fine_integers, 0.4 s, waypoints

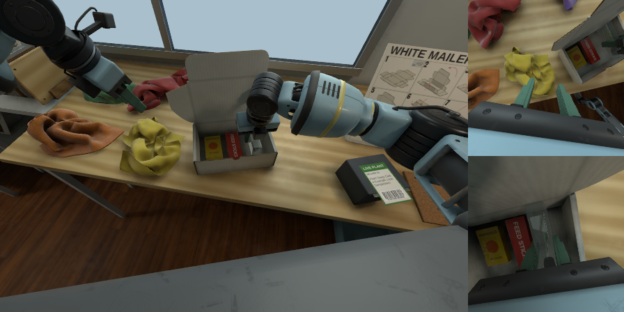R 575 -124 834, 26 1 -97, 1 -100 0, 28. L 578 177 1005, 26 -21 -94, -68 -73 -3, 44. Base. Camera 193 -10 1283, 58 -8 -81, -14 -99 0
57458,-12423,83447,-31093,-136,-4087,2764,57809,17707,100545,27913,-11120,4924,4392,0,0,0

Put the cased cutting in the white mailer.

57546,-12470,79873,-31091,-123,-4088,4264,57793,17684,100572,27907,-11121,4931,4393,19,-37,0
